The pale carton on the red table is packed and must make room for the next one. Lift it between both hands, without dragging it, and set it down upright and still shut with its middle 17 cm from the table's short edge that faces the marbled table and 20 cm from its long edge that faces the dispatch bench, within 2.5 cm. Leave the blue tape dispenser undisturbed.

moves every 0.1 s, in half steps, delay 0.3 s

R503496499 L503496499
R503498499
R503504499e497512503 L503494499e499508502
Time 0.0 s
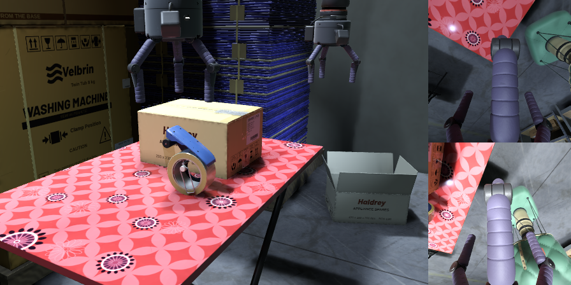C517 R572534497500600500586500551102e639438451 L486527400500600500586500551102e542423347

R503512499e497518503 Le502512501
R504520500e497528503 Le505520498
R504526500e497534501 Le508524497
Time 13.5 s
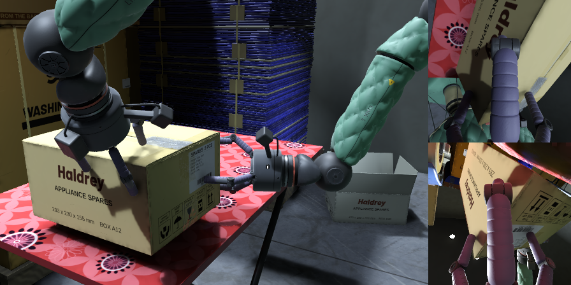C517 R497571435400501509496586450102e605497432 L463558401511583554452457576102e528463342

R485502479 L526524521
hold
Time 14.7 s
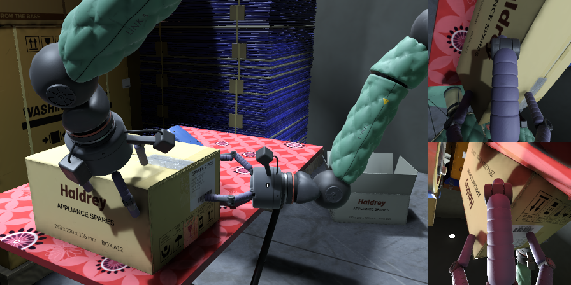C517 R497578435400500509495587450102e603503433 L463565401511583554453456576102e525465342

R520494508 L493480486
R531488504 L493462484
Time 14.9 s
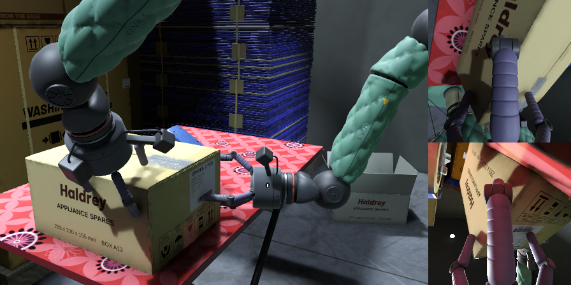C517 R497578435400500509495587450102e603503432 L463565401511583554453456576102e525466342

R542480493 L495442485
R551476486e514472508 L496428488
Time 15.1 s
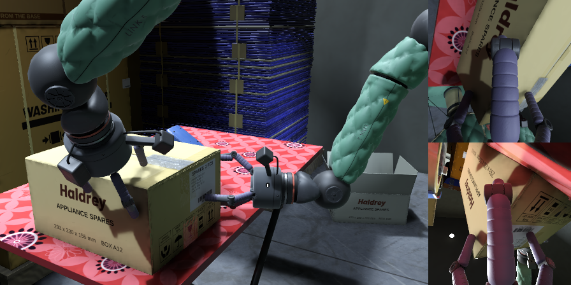C517 R497578435400500509495587451102e604503433 L463565401511583555453456576102e525466342

R557472482 L496418488
R562474480 L496414490
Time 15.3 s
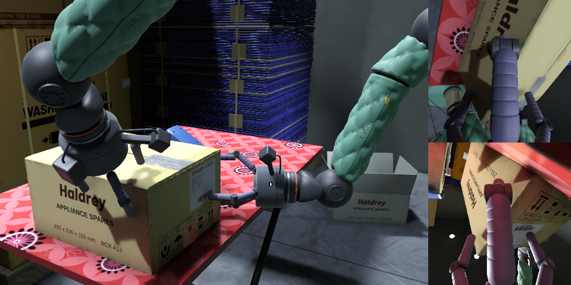C517 R500578436400500509496587450102e605502434 L461563399511583555452456576102e525465341

R560472481 L496414488
R557474482 L496418490
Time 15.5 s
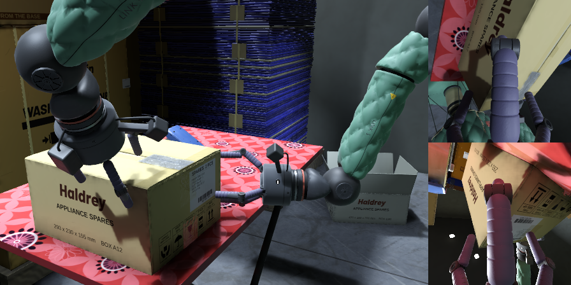C517 R503576435400500509496587450102e607500434 L461558398511583555452455576102e527463340

R545478486 L499434491
R533484488 L500452494
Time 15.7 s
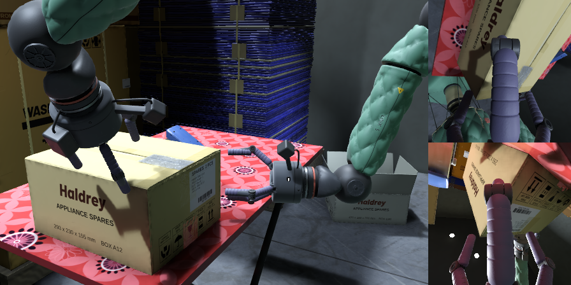C517 R508574434400500509496587450102e608496435 L460551397511583555452456576102e529461340

R518490492 L502470496
R510494496
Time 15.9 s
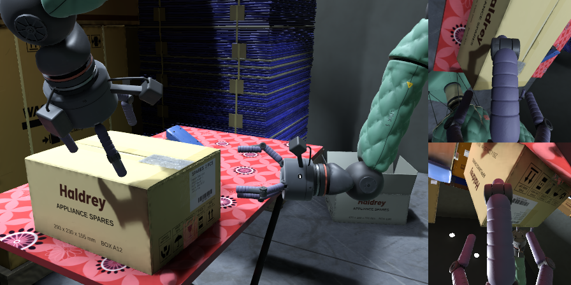C517 R513572432400500509496587450102e611493435 L460544396511583555452456576102e531459339

hold
hold
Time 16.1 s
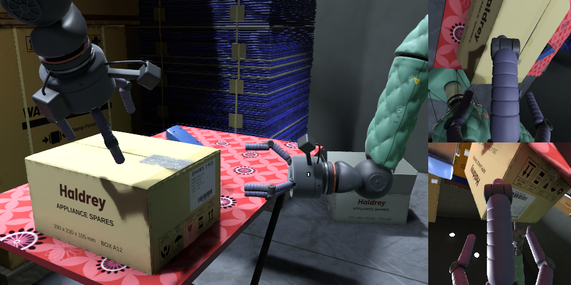C517 R516571431400500509496587450102e612491435 L460540396511583555452456576102e532458339

hold
hold
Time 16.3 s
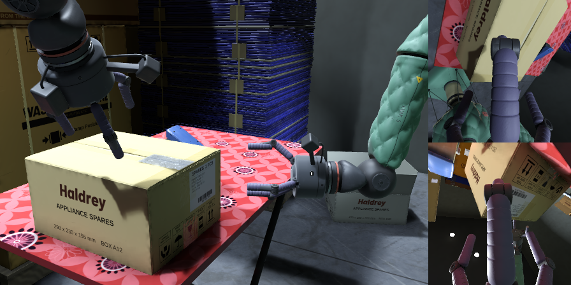C517 R517571431400500509496587450102e613491435 L460539396511583555452456576102e532458339

hold
hold
R504496502
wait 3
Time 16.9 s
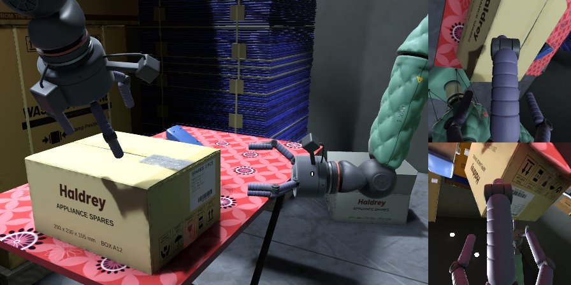C517 R517571431400500509496587450102e613491435 L460538396511583555452456576102e532458339

hold
hold
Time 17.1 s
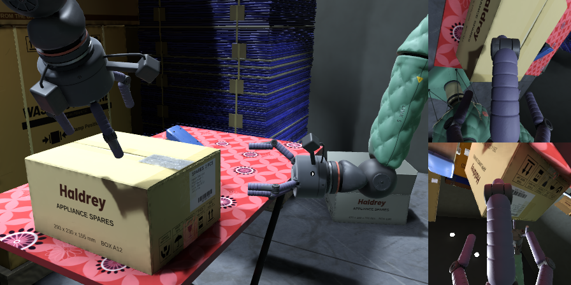C517 R517571431400500509496587450102e613491435 L460538396511583555452456576102e532458339

hold
hold
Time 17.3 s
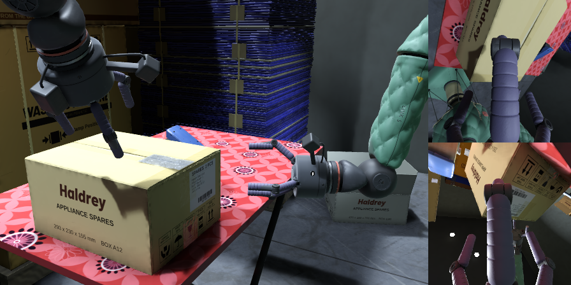C517 R517571431400500509496587450102e613491435 L460538396511583555452456576102e532458339

hold
hold
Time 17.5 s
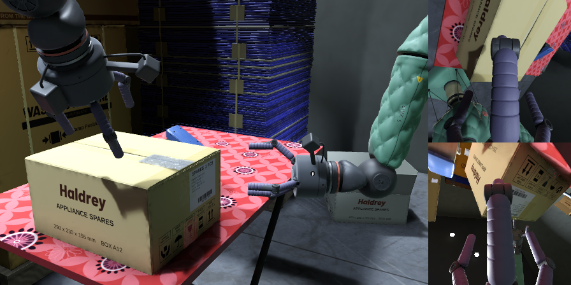C517 R517571431400500509496587450102e613491435 L460539396511583555452456576102e532458339

hold
hold
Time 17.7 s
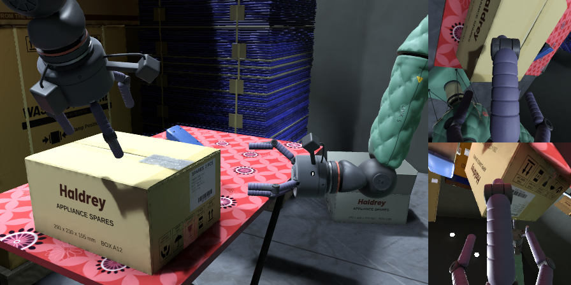C517 R517571431400500509496587450102e613491435 L460538396511583555452456576102e532458339

done
